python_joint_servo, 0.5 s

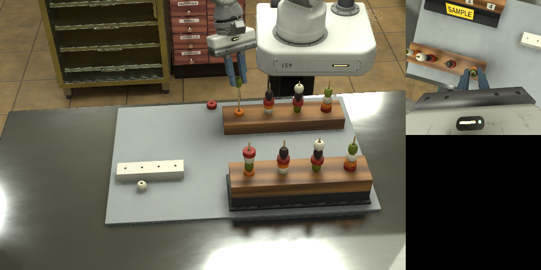R joints 37 8 131 35 35 90, 429 -181 1052, 34 16 -93, 43 -90 0, 18. Torso joints 554. Camera 1651 -162 1930, -75 -7 -65, -6 100 -4
arm.servo_j([0.638, 0.144, 2.287, 0.615, 0.614, 1.568])
arm.gripper.move(0.018)
torso.move(0.554)

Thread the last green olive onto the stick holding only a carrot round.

arm.servo_j([0.636, 0.216, 2.323, 0.721, 0.528, 1.443])
arm.gripper.move(0.015)
